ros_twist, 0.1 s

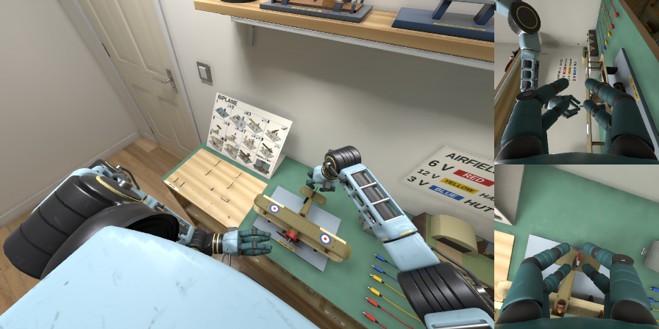R 562 1 154, 25 6 -97, 28 -96 1, 16, tips 19 -16 131, 19 16 132, -19 16 131, -19 -16 131. L 262 66 156, 55 -84 2, -1 -4 -100, 22, tips 19 19 131, 19 -19 131, -19 -19 131, -19 19 131. Base. Head 33 52. Camera 116 43 728, 52 33 -79, 54 -84 0

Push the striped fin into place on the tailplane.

right_twist: {linear: {x: 0.002, y: -0.003, z: -0.058}, angular: {x: 0.03, y: 0.03, z: -0.04}}
right_gripper: {position: 0.016}
right_thumb: {thumb_x: 0.000, thumb_y: 0.000, thumb_z: 0.000}
right_index: {index_x: 0.000, index_y: 0.000, index_z: 0.000}
right_middle: {middle_x: 0.000, middle_y: 0.000, middle_z: 0.000}
right_ring: {ring_x: 0.000, ring_y: 0.000, ring_z: 0.000}
left_twist: {linear: {x: 0.000, y: 0.000, z: 0.000}, angular: {x: 0.00, y: 0.00, z: 0.00}}
left_gripper: {position: 0.022}
left_thumb: {thumb_x: 0.000, thumb_y: 0.000, thumb_z: 0.000}
left_index: {index_x: 0.000, index_y: 0.000, index_z: 0.000}
left_middle: {middle_x: 0.000, middle_y: 0.000, middle_z: 0.000}
left_ring: {ring_x: 0.000, ring_y: 0.000, ring_z: 0.000}
cmd_vel: {linear: {x: 0.000, y: 0.000}, angular: {z: 0.00}}
head: {pan: 0.00, tilt: 0.00}
